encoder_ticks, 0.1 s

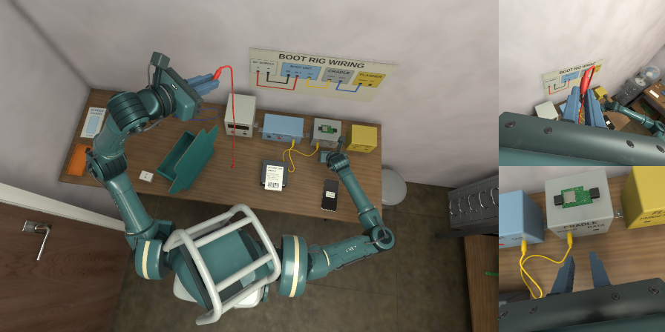R joints 58 68 -66 99 -119 57 31, 551 -379 115, 54 2 -84, 5 -100 1, 25. L joints 132 23 -52 71 -88 89 23, 429 54 755, 69 -59 -42, -65 -76 0, 10. Torso joints 455. Base. Camera 47 -77 1322, 31 3 -95, 12 -99 0
2709,2821,1295,3169,699,2697,2400,25,3555,2306,1453,2852,1043,3058,2314,10,455,0,0,2048

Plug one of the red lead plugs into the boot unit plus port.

2709,2822,1295,3169,699,2697,2400,25,3555,2306,1453,2852,1043,3058,2314,0,455,0,0,2048
